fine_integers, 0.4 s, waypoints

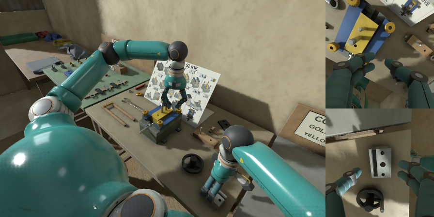R 361 -283 912, 0 0 -100, -99 11 0, 70, tips 0 -45 145, 12 43 147, -12 43 147. L 492 31 1025, -2 0 -100, 51 -86 -1, 18, tips 0 18 145, 12 -17 147, -12 -17 147. Base. Camera 27 -335 1453, 58 54 -61, 69 -72 2
36065,-28259,91237,20974,-23353,-15,7021,0,-4451,14550,1151,4288,14663,-1152,4272,14675,49206,3113,102479,-30218,-8377,233,1753,0,1788,14540,1151,-1672,14694,-1152,-1679,14656,0,0,0

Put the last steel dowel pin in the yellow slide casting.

36059,-28263,91236,20979,-23358,-26,7082,0,-4471,14545,1151,4324,14664,-1151,4236,14663,52851,-2155,98700,-25277,-18609,53,1790,0,1844,14560,1151,-1687,14718,-1151,-1662,14696,24,20,-1
